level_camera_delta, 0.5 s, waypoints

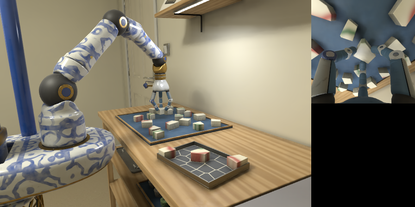R 20 246 1119, 0 100 0, 85 0 52, 38, tips 0 -26 146, 25 14 146, -24 13 146. Base. Camera 310, -1 19 98, 100 4 0

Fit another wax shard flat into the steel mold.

R529466312500546500485t500504498i491495497m507499498 B500500500
